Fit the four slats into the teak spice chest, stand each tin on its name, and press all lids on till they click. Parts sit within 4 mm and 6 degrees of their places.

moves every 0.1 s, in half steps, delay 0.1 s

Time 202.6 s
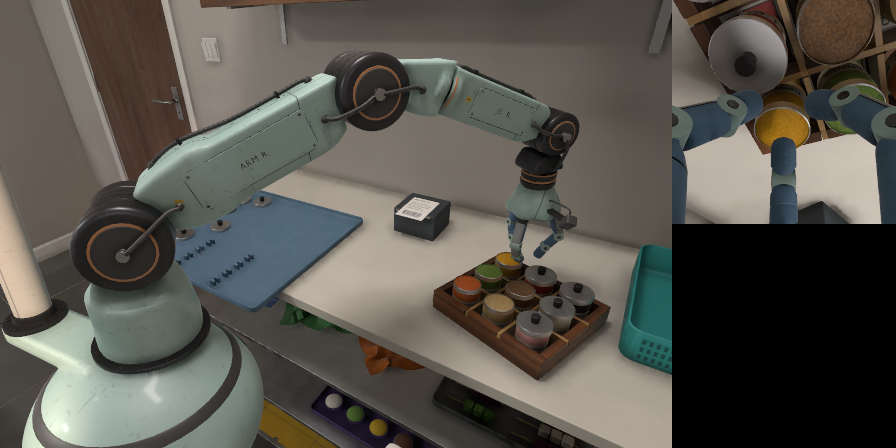C530 R581622427502600502403501526031t500476647i520512646m479512646e502530400

R403496549
R401498548
R403498549
R403498549
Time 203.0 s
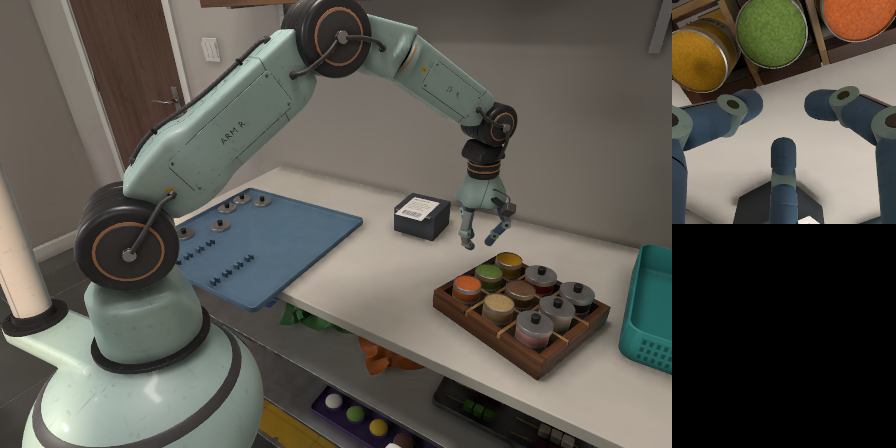C530 R560621438502600502403502526031t500476647i520512646m479512647e490514406

R403500549
R403500549
R403500549
R403500549500498502500
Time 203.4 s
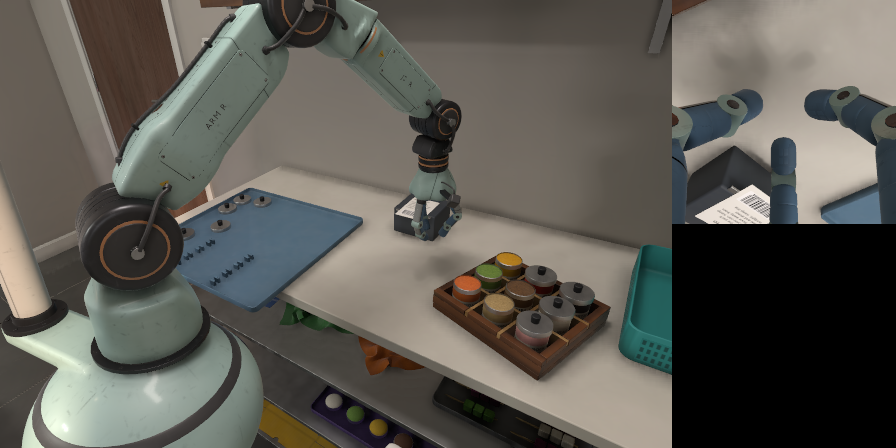C530 R538621449502600501403502526031t500476647i520512646m479512647e478505411

R401500548
R401500548
R403500549
R403500549
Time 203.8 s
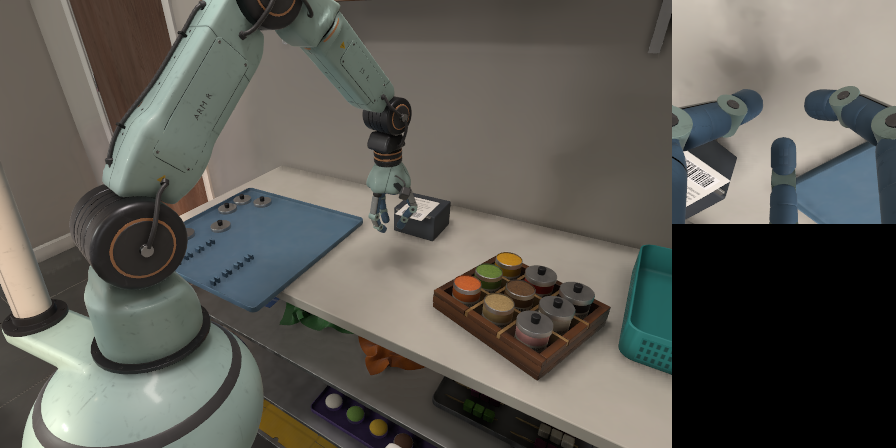C530 R514621461502600501403502525031t500476647i520512646m479512647e464499416

R403500549
R403500551
R403500551500500504500
R403500549
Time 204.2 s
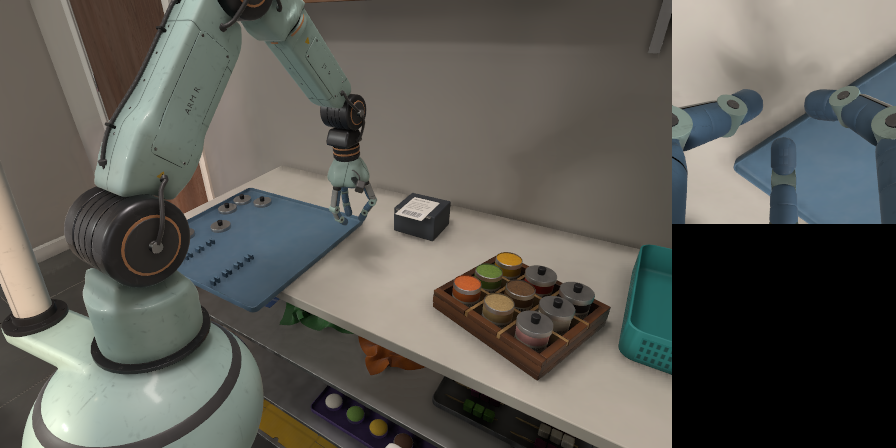C530 R495621470502600501403502525031t500476647i520512646m479512647e457497419

R403500549
R403500549
R403500549500498502500
R401500548
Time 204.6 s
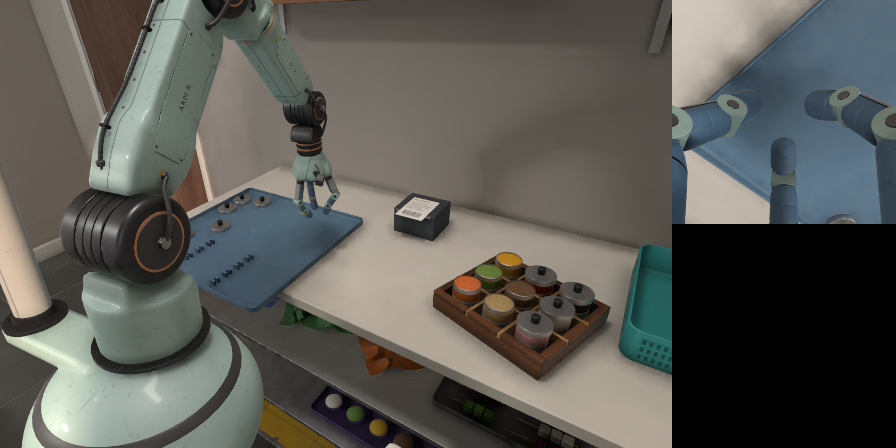C530 R473621481501600500403501525031t500476647i520512646m479512647e447496424

R403500549
R403500549
R403500549
R401502550
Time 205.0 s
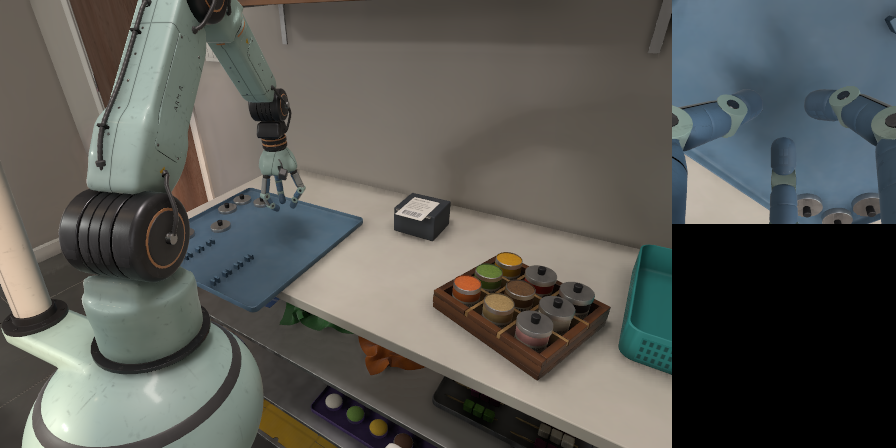C530 R452621491501600500403501525031t500476647i520512646m479512647e438498429

R401504548500498502500
R403508549
R405510549
R405514549
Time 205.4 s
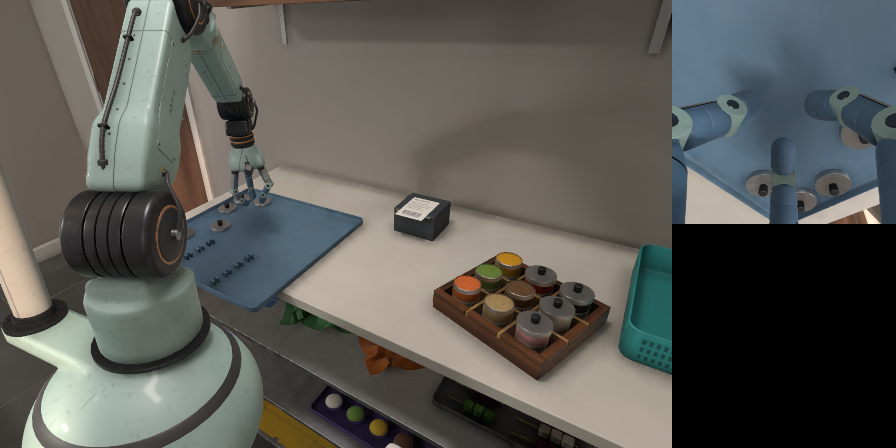C530 R430621502501600500403501524031t500476647i520512646m479512647e428503436

R405520547
R409532545
R420542540
R443550529
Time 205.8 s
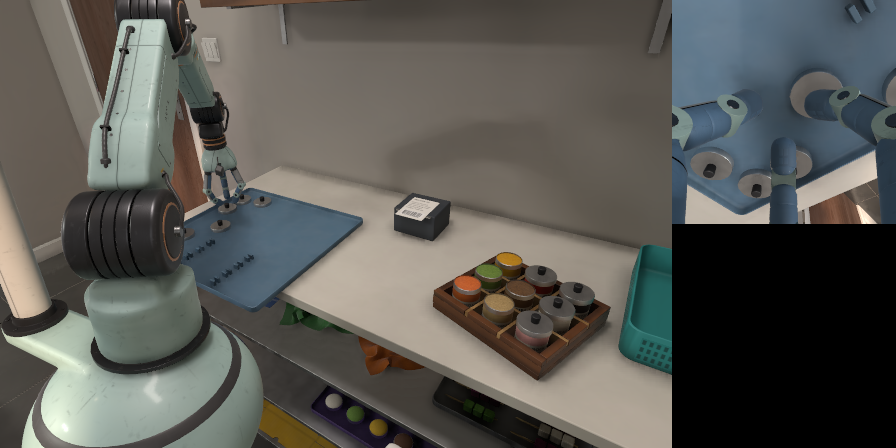C530 R409626513501600499403501524031t500476647i520512646m479512647e418511444

R468548515502500502500
R489528505
R498508502
hold
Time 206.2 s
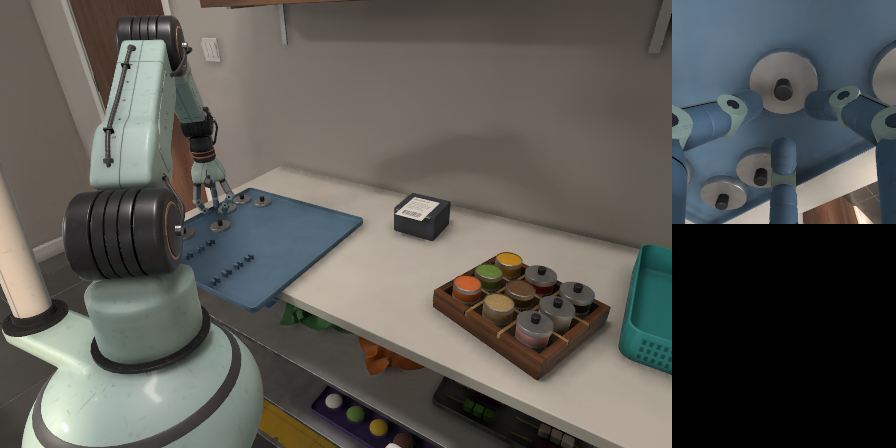C530 R401635517500600500403500524031t500476647i520512646m479512647e414519449

hold
R500526500t500502499i498499499m503499499
R502550498t500507497i492496497m509495496
R502552500500498500500t500511500i492495500m509495500
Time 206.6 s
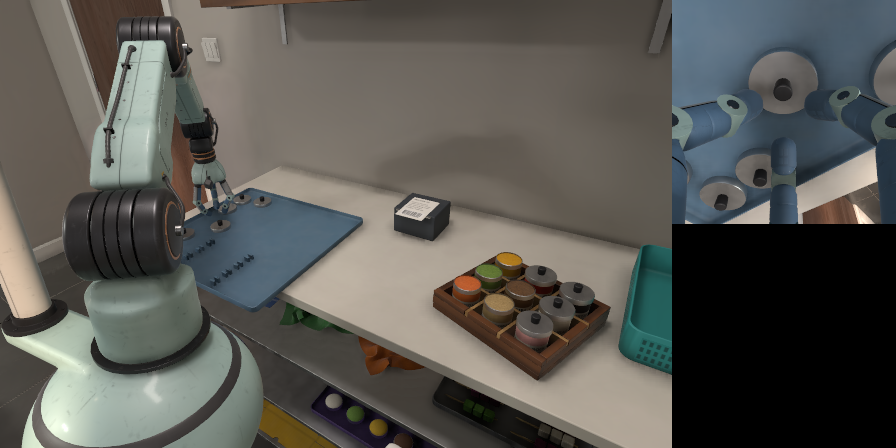C530 R401637517500600500403500524031t500476647i520512646m480512646e413521450

R500538500t500510501i492495501m508495501
R500520500t500500501i501500501m499500501
R500506500t500506497i491495496m509495495
Rt500512493i484491490m517490489
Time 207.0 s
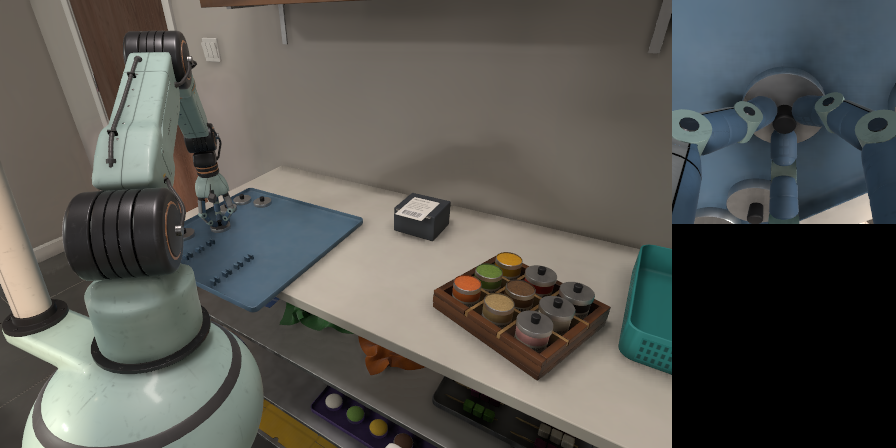C530 R401646517500600500403500523013t500486647i513507646m487507647e413526452

Ri484491490
R500496500t500508495i488493493m512494493
R500474498t500508496
R504450496
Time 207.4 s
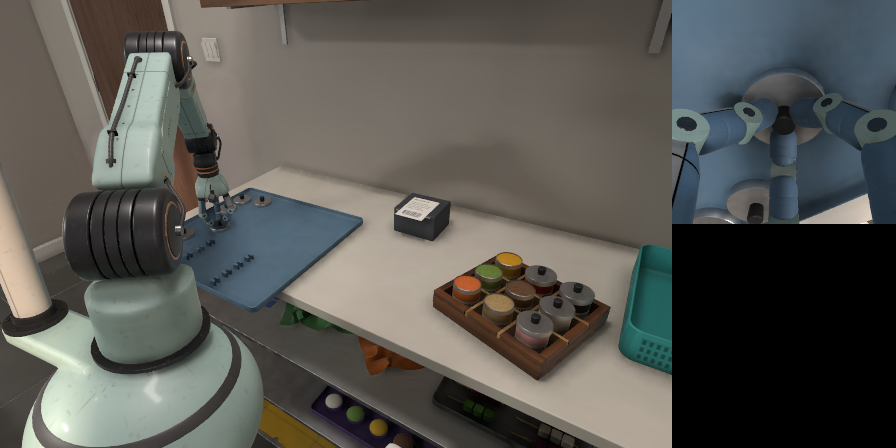C530 R401646517500600500403500523010t500487645i512506645m489506645e413526452

R524430484i488494494
R547424472
R568434461t500509495i487494493m512494493
R583450450
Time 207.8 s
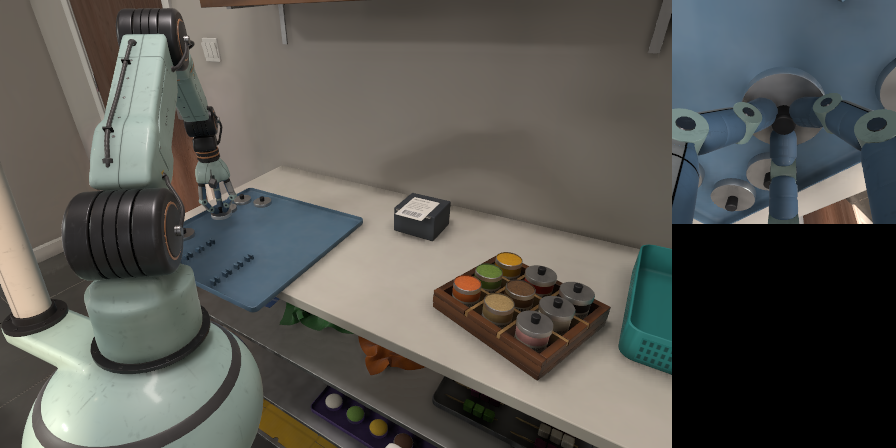C530 R406632514500600501403500523010t500486645i512506645m489506645e417515446

R592466447t500511494i485492491m514492491
R596476445498502500500t500512494i483491490m516491490
R596484443t500513493i482490488m517491489
R594490445
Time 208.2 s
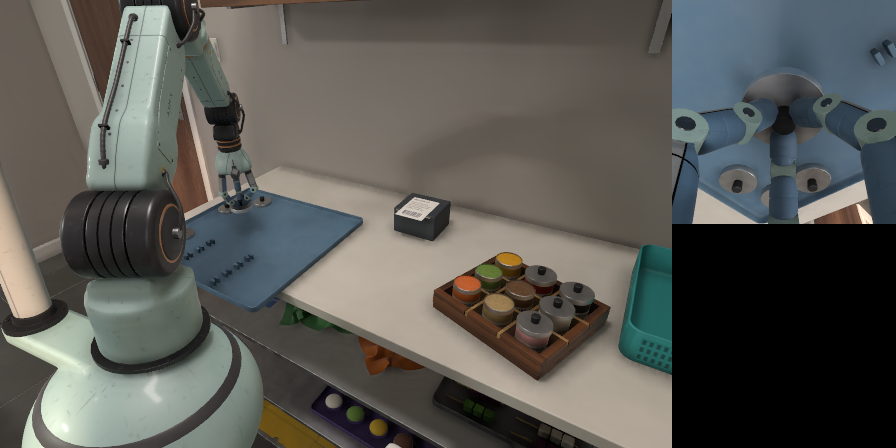C530 R425624502499600500403499524010t500487645i511506645m489506645e427503437

R596494445
R596496445t500511494i485492490m516492491
R596498443t500509495i487493492m514493492
R596500443t500511494i485492490m516492490
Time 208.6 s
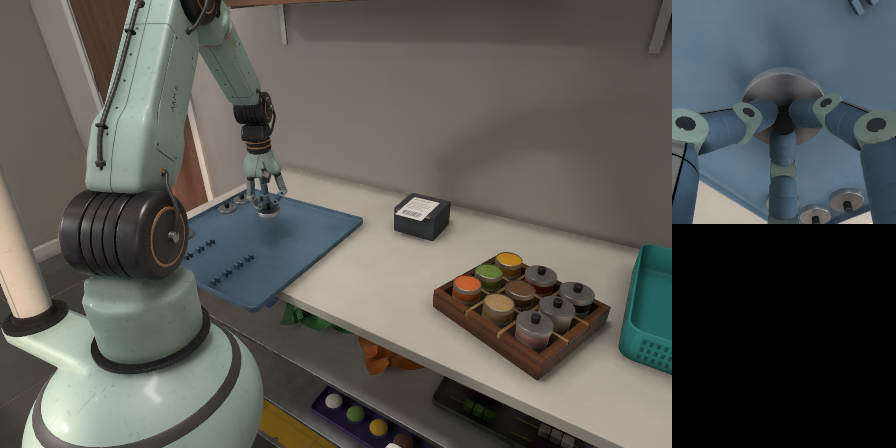C530 R446622490499600500403499524010t500487645i511506645m489506645e436497429

R596500445t500508496i489494493m512494493
R596500443500502498500t500510495i487493492m514493492
R594500443t500511494i485491490m516492490
R596500443t500513493i482490489m517491489
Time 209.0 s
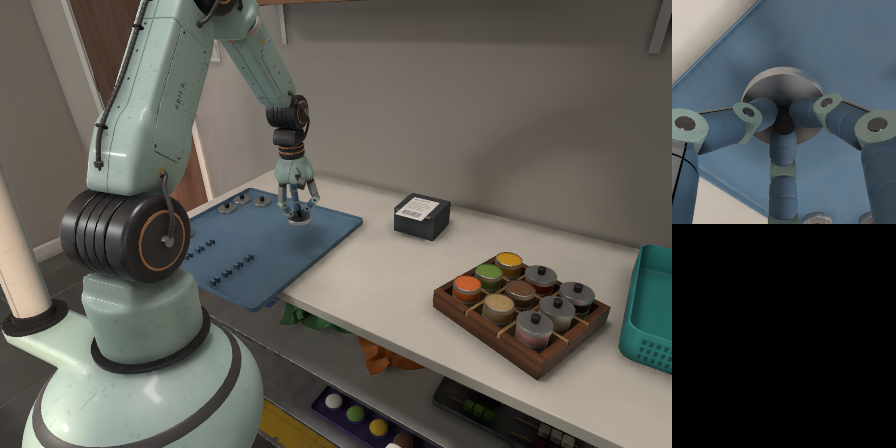C530 R467622478499600500403499524010t500487645i511506645m489506645e445495423

R596500443
R596500445
R594500445
R594500443
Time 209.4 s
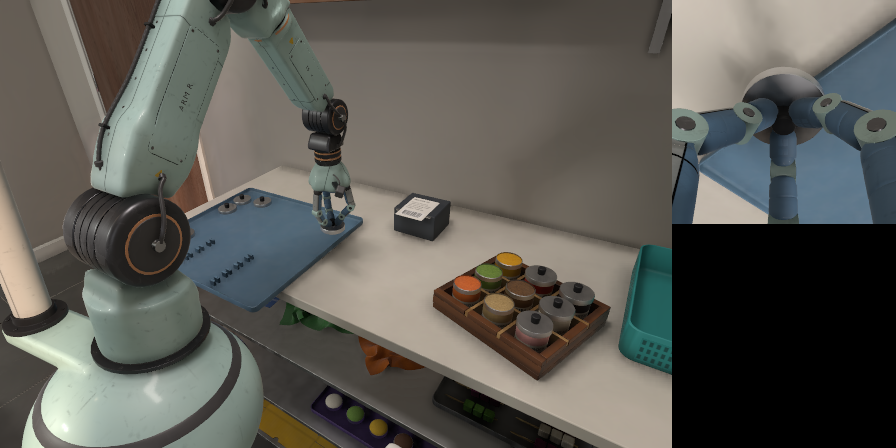C530 R489622465499600501403499525009t500487645i511506645m489506645e455495417

R596500443498502498500
R598500443t500510495i486492491m514493492
R594500445t500512494i484491490m516492490
R594500445t500510495i486492491m514493492
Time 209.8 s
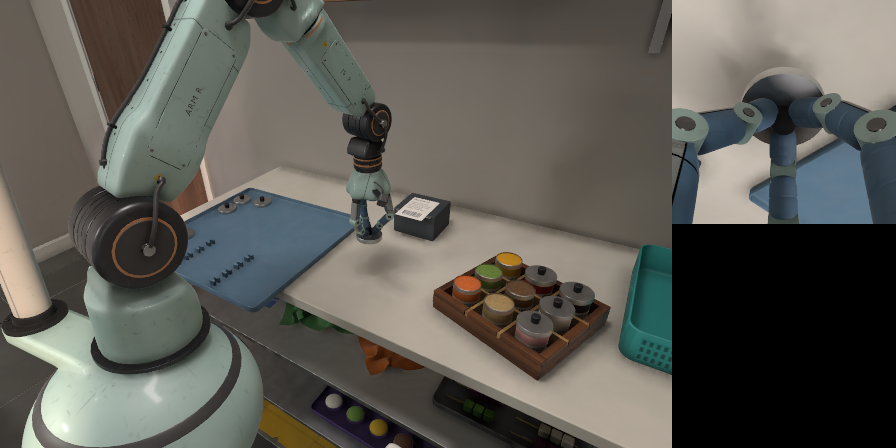C530 R510622453499600500403499525010t500487645i511506645m489506645e465497412

R596500443t500512494i484491490m516492490
R596500443t500510495i486492491m514493492
R594500443t500509496i487493493m512494493
R596500443t500508496i489494493m511495494
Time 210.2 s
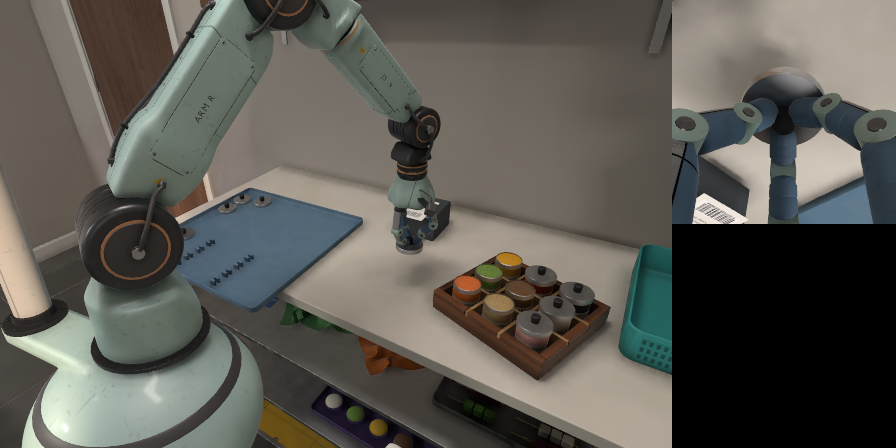C530 R531622440499600500403499525010t500487645i511506645m489506645e475501407

R596500443498502500500i487493492m512494493
R594502445t500509495
R594502445t500508496i488494493m511495494
R596502443
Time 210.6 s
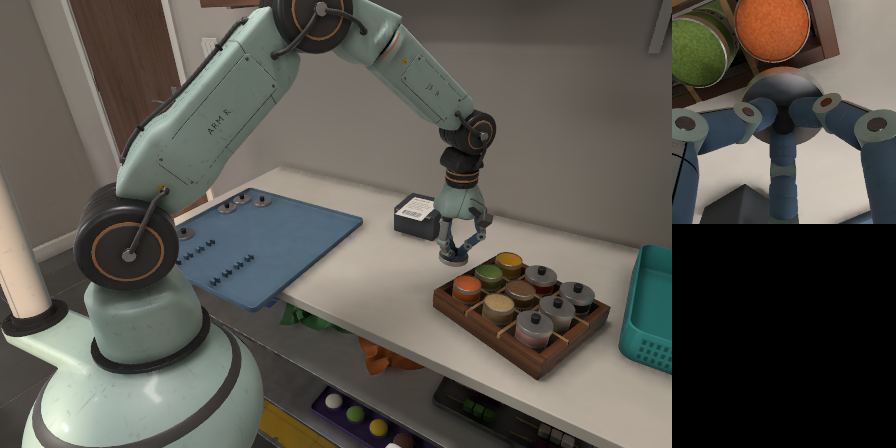C530 R552622428499600500403499526010t500486645i511506645m489506645e487508402

R594504445t500509495m512494493
R588506448i487493492
R568510461t500511495i485492491m514493492
R545514472t500509496i487493493m512494494
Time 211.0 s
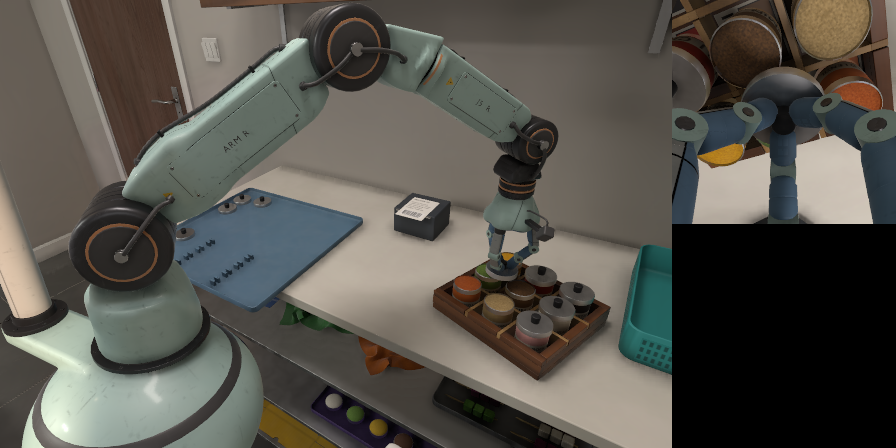C530 R572623416499600500403499526010t500487645i511506645m489506645e498520396

R523510486t500508496i488494493m511495494
hold
hold
hold
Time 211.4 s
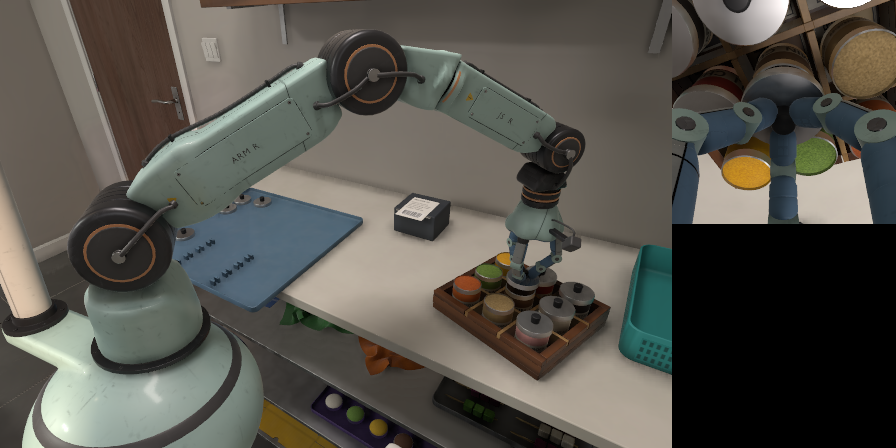C530 R579625412499600500403499526010t500487645i511506645m489506645e502525394

hold
R500510500500500496500
R500520502501500494500
R500520502
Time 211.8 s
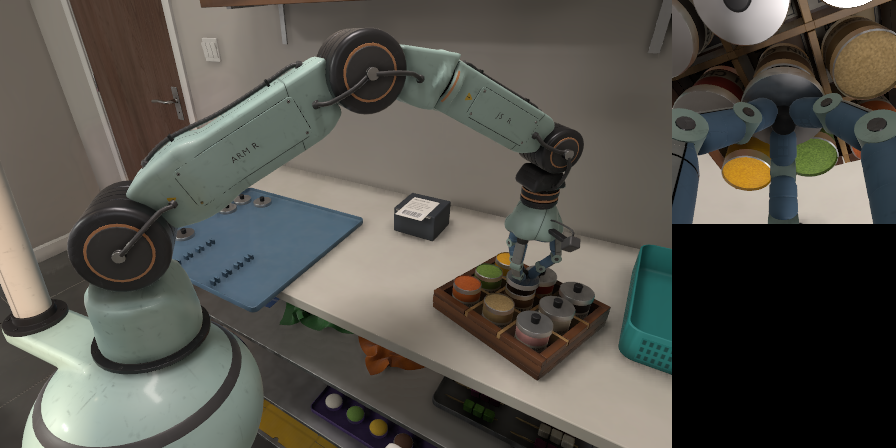C530 R579626412500600500403500526010t500487645i511506645m489506645e502525394

R500516502
R500514500
R500514500
R500516500
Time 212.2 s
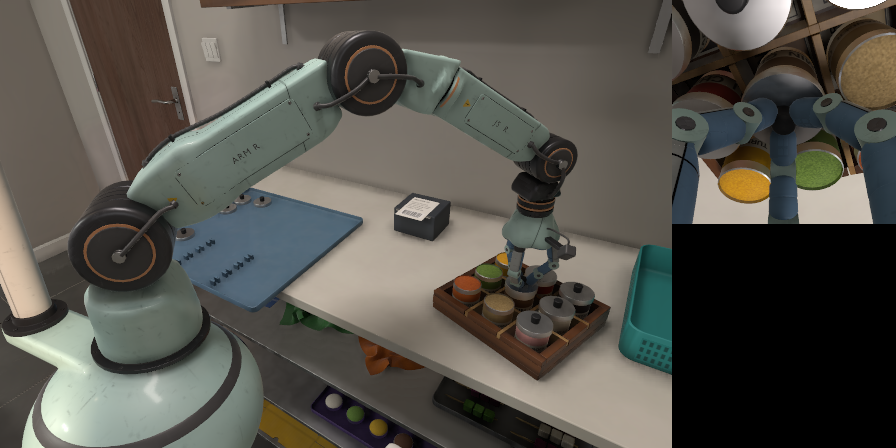C530 R579630412502600500403502526010t500487645i511506645m489506645e503527395

R500520500
R500526500i487493493m513494493
R500532500t500510495i485492492m515492492
Rt500512494i484491490m517491490
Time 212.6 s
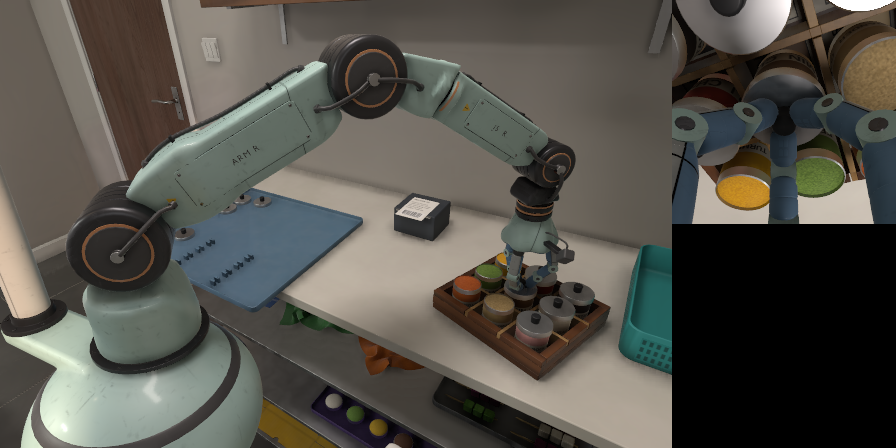C530 R579631412502600500403502526010t500487645i511506644m489506644e503527395

Rt500513493i483490489m518490489
R500516500i483490490
R500502500t500512494
R500490500
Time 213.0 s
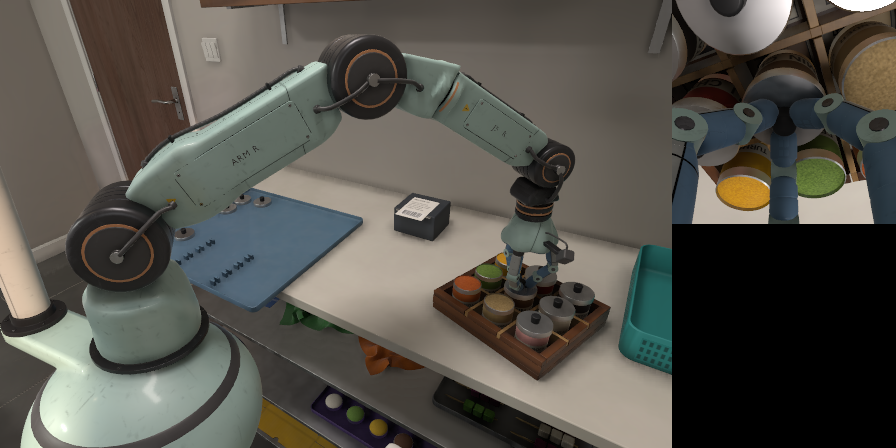C530 R579631412502600500403502526009t500487644i511506644m489506644e503527395

R500482500
R500482500t500508496i488494494m511494494
hold
hold
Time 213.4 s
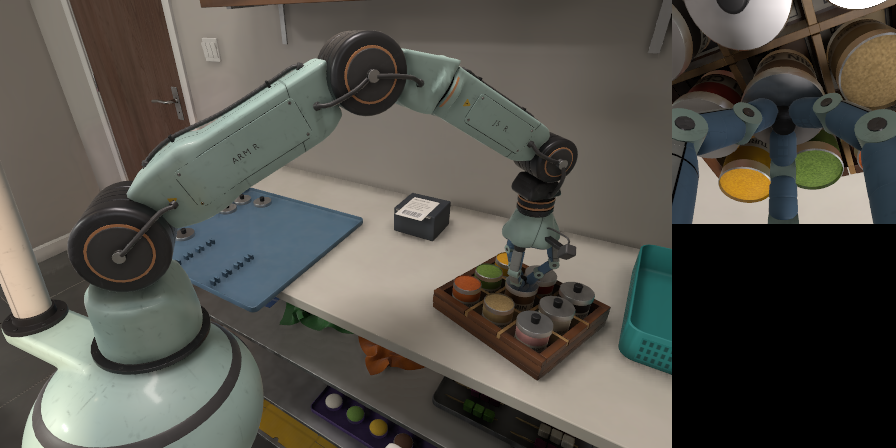C530 R579629412502600500403502526010t500487645i511506644m489506644e502526395

hold
hold
R498506500500500502500
R498512498502500504500t500506497i491495495m509496495
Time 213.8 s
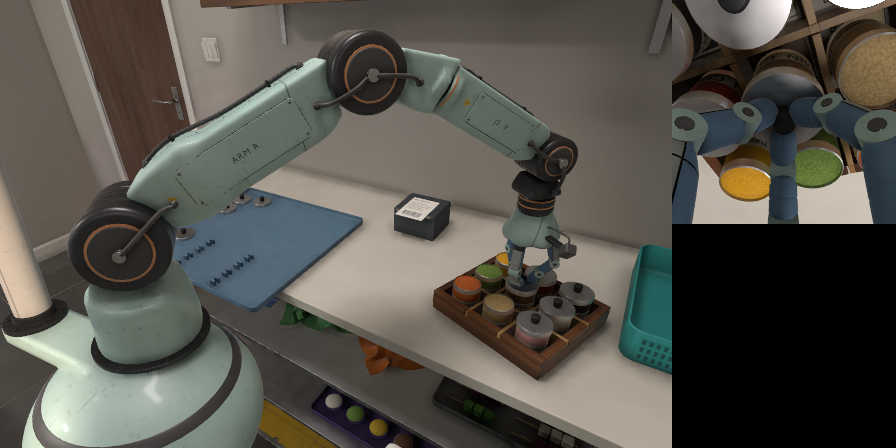C530 R579629412502600500403502526010t500487645i512506645m489506645e502526395

R500512498t500502499i497498498m503498498
Rt500499500i501501500m499500500
Rt500497500i503502500m497502500
R500496502t500495500i504502500m496503500
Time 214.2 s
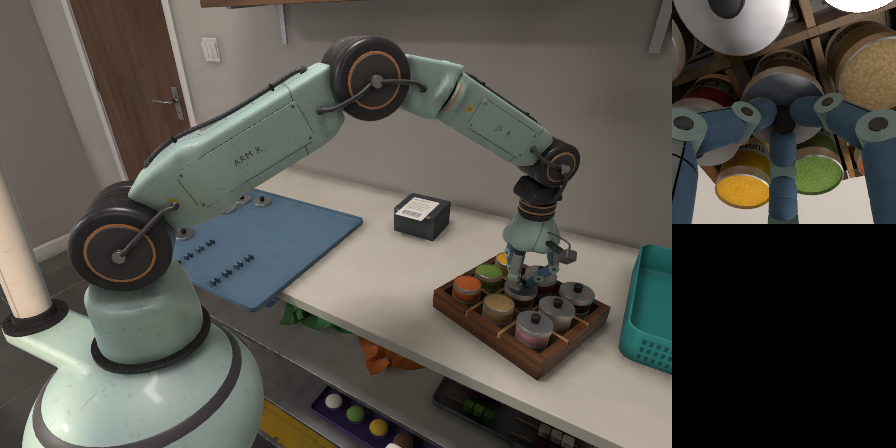C530 R578631412500600501403500526012t500485645i513507645m488506645e503527394

R500492500t500492501i507504501m493505501
R500486500
R500478500
R500472500i502502501
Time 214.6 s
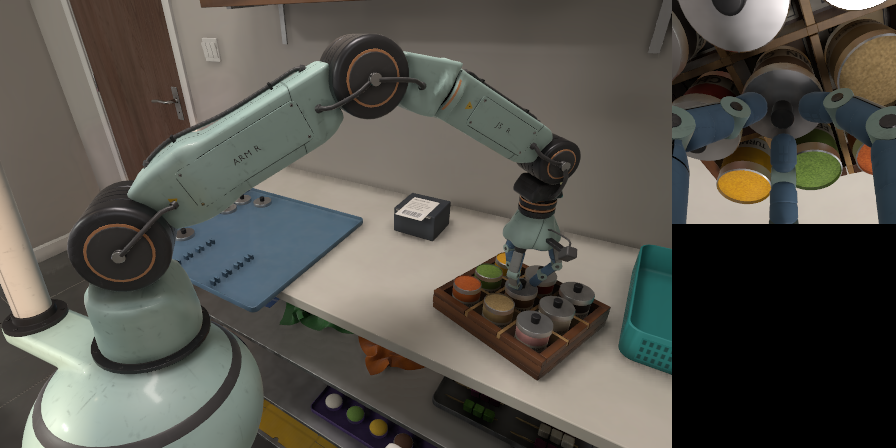C530 R578629412500600501403500526027t500478646i518510646m482510646e503527394

R498480500m499501501
hold
R500500500
hold
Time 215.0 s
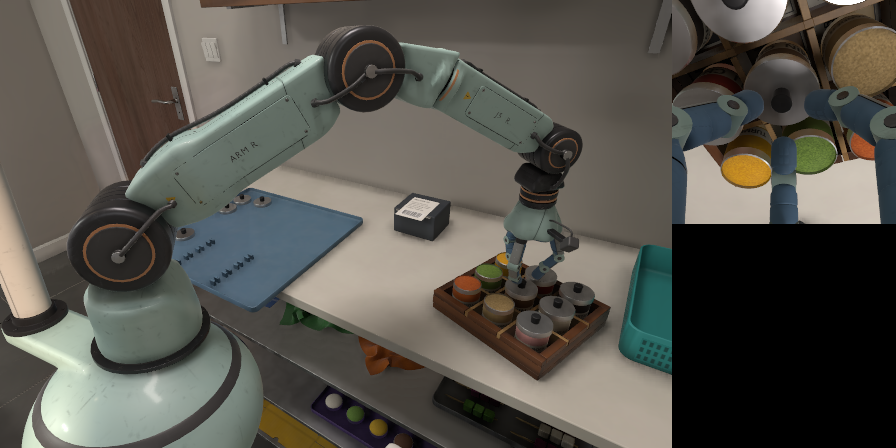C530 R578625412500600501403500526031t500477646i520512647m480512647e502524394

R498498504
R478490520
R458480540500502500500
R438480558500506500500
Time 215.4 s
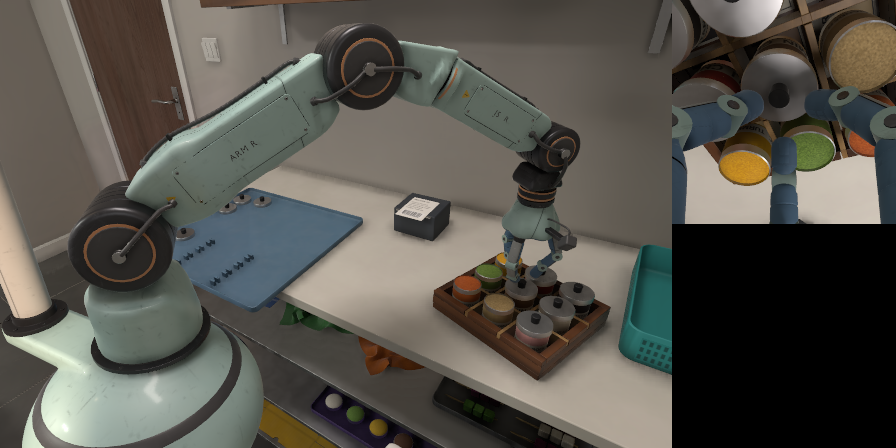C530 R577624414500600501403500526031t500477646i520512647m480512647e500523395

R427488567500510500500
R420494573502516502500
R420496573502518502500
R422496573502520502500
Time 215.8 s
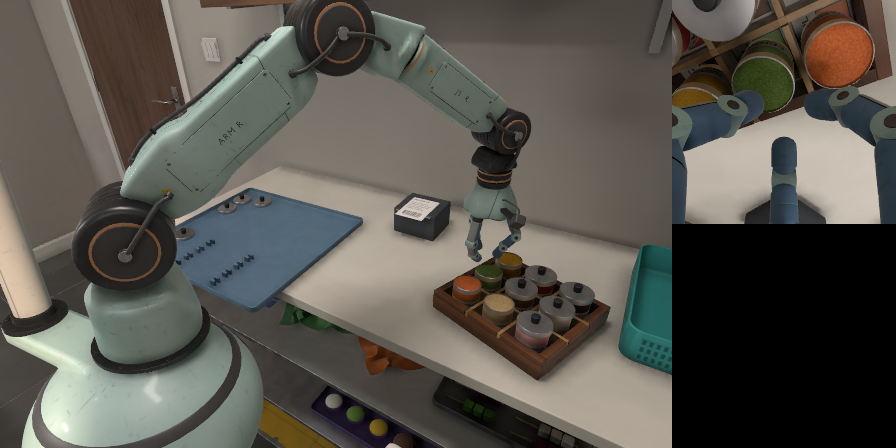C530 R561621428500600501406500534031t500477646i520512647m480512647e491513402

R422498573502522500500
R422498573502522500500
R422498573504522502500
R422500573504522502500
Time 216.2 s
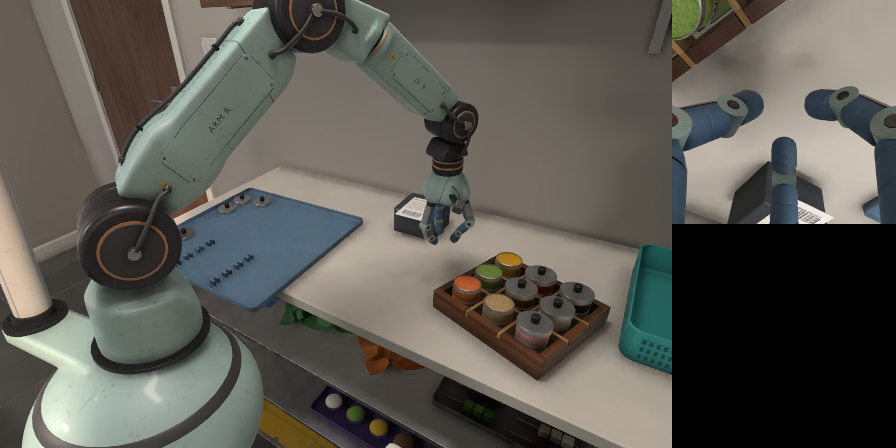C530 R544620444501600502412500548031t500477646i520512647m480512647e482507409

R422500573502522502500
R422500573502522502500
R422500573504522502500
R422500573504522502500
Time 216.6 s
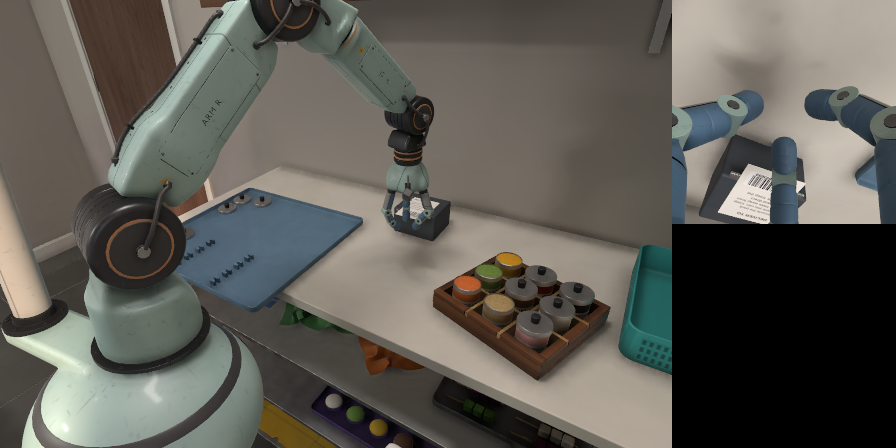C530 R527620460500600503422498563031t500477646i520512647m480512647e473504415

R420500573504522502500
R422500573504522502500
R422500573502522502500
R422500573502522502500
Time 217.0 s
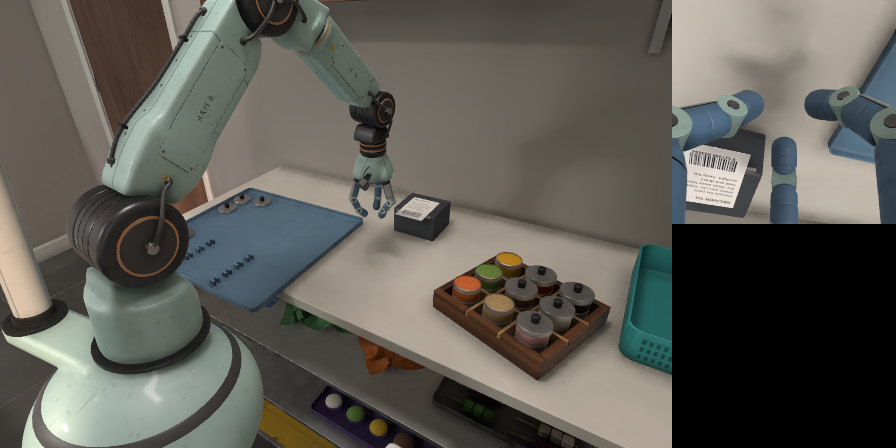C530 R510620476500600505434496575031t500477646i520512647m480512647e465503422

R423500571504522502500
R420500573504522502500
R420500573504522502500
R422500573504522502500
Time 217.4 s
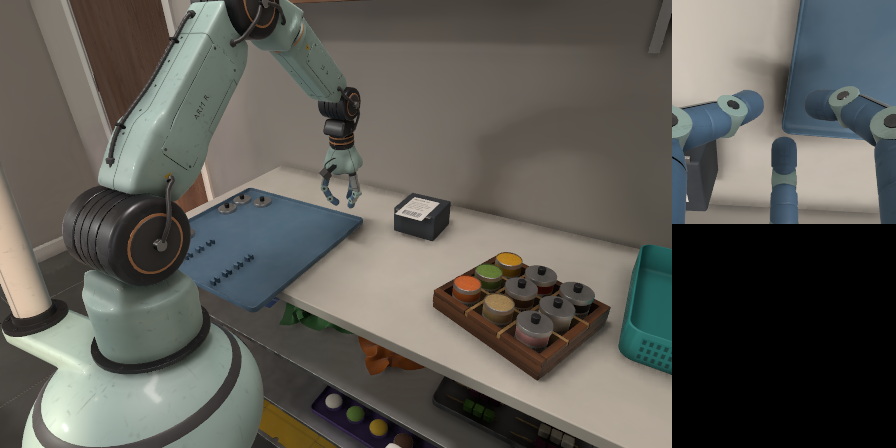C530 R492620492500600507447495585031t500477646i520512647m480512647e457504429

R422500573502522502500
R420500573502522502500
R420500573504522502500
R422500573504522504500
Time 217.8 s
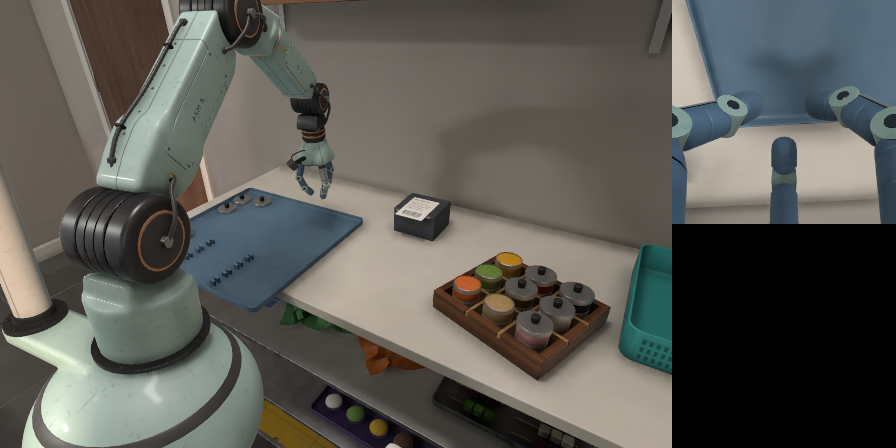C530 R475620508501600508462493592031t500477646i520512647m480512647e449508436

R422502573504522504500
R422504573504522502500
R422504573504520502500
R423506571504520504500
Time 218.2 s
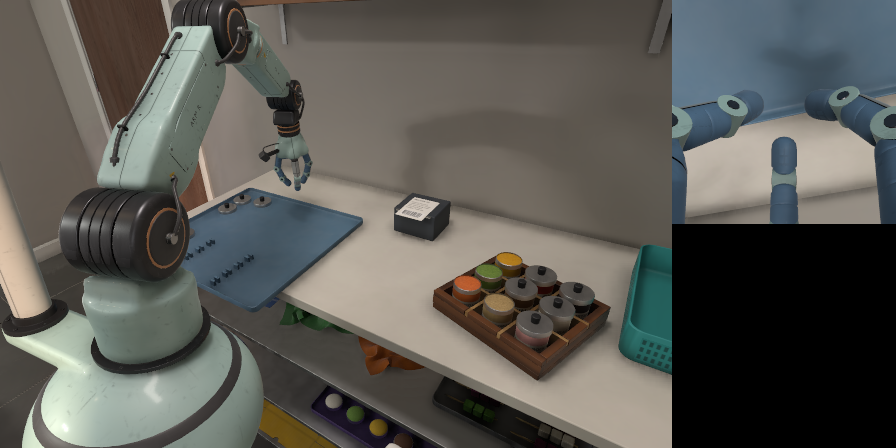C530 R458621524501600510479491597031t500477646i520512647m480512647e441515444

R423510571504522504500
R422516573504520502500
R424522573502518502500
R429534567502514502500
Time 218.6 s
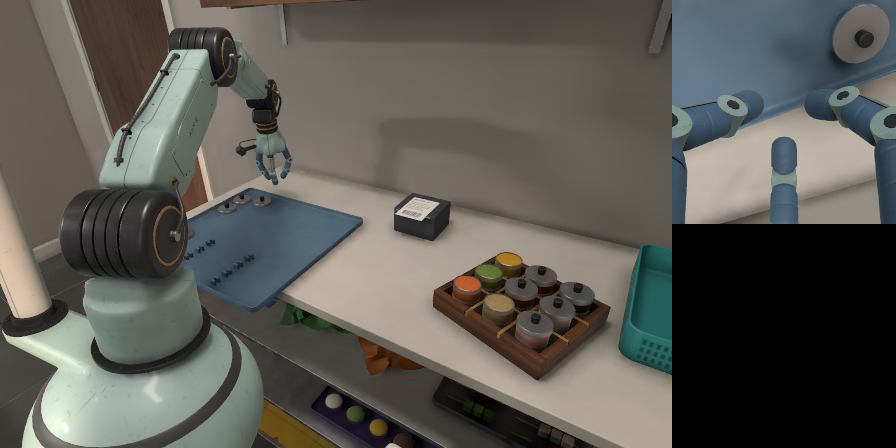C530 R441623540500599511495489599031t500477646i520512647m480512647e433527453

R436544558502510502500
R456548542
R476546524
R493528509
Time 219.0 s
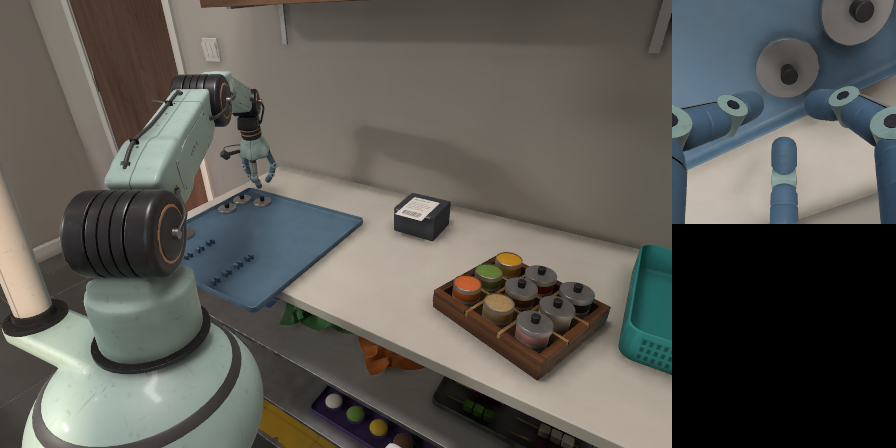C530 R427632552500599511503489599031t500477646i520512647m480512647e426549461

R500508504502500500500
hold
R500500500
hold
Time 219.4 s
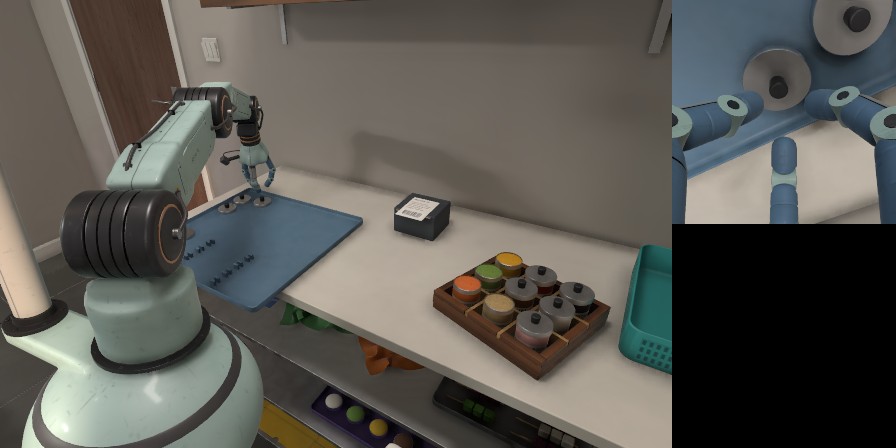C530 R426635554500599512503488599031t500477646i520512647m480512647e425553462

R500504500m501499500
R500526500t500504499i494496498m507496498
R502548500t500504501i496497500m504497500
R502550502502500498500t500511501i490494500m509495500
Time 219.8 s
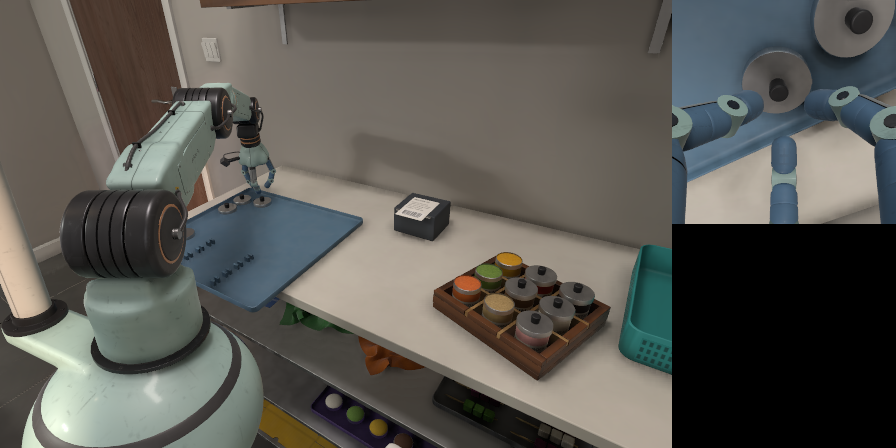C530 R426638554500599512503488599029t500477646i520511646m481511647e425554462

R500538502i495497501m503498501
R500520500500500500500t500506500i496498500m504498500
Rt500503498i497498498m504498498
R500506500t500508495i488493493m512493493
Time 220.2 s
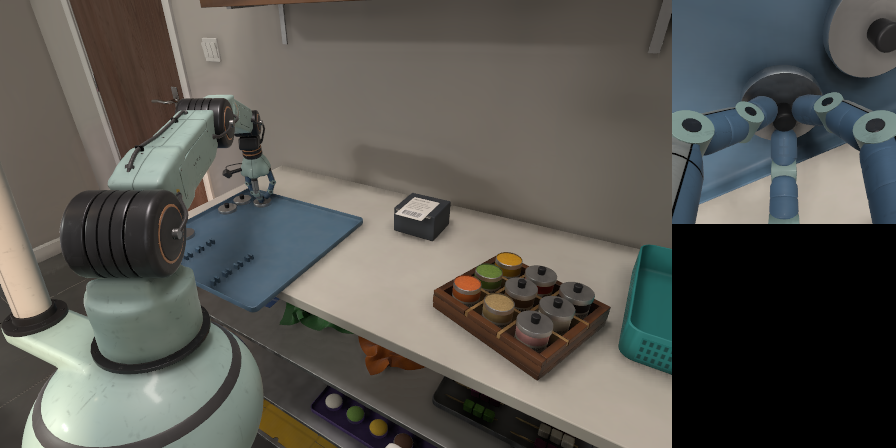C530 R426645554501599513503487599013t500487647i513507647m487508647e425559463

Rt500513493i481489488m519489488
R500498500t500515492i479488486m521487486
R502478498
R505452494
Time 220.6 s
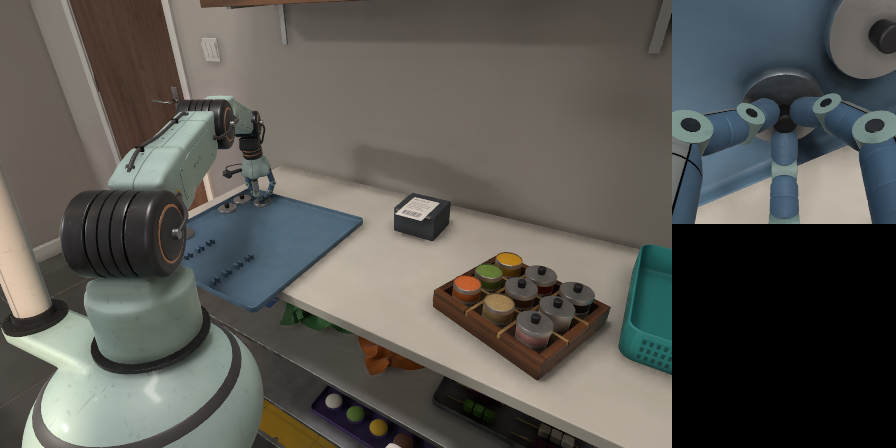C530 R426646554500599512503488599010t500488646i511506646m488507646e425559463

R518428480
R536420461
R554430441
R563450428
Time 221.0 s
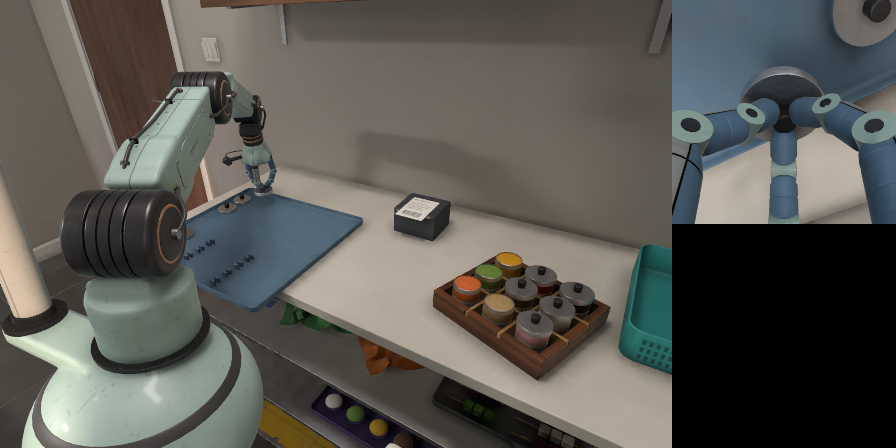C530 R430632550501599513503487599009t500488646i511506646m488507646e427542459

R570464423
R572476421
R574484419
R574488419
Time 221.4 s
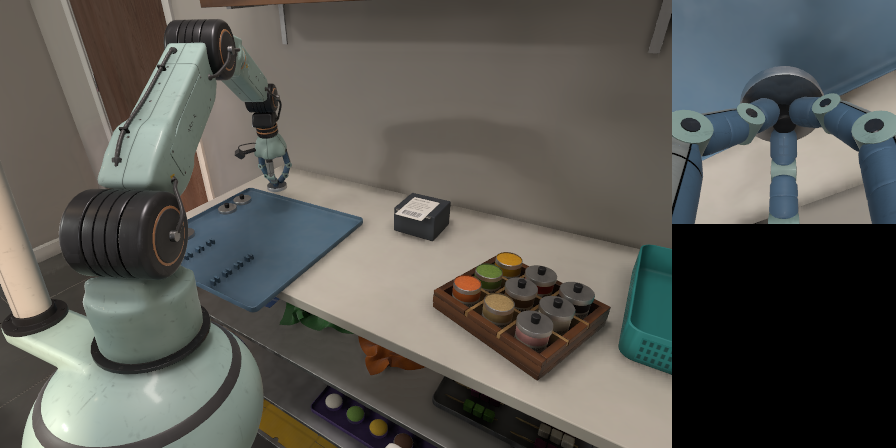C530 R445623533500599513503487599009t500488646i511506646m488507646e435520449

R574492419498502500500
R575496417
R575500417
R574500419
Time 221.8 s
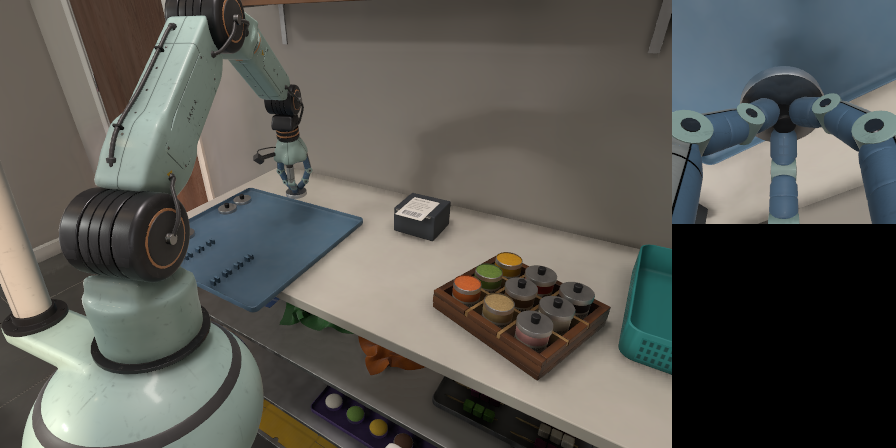C530 R462622515500599513504487599009t500488646i511506646m488507646e443509438

R574500419
R574500419i480490487m521489486
R574500419
R575500417
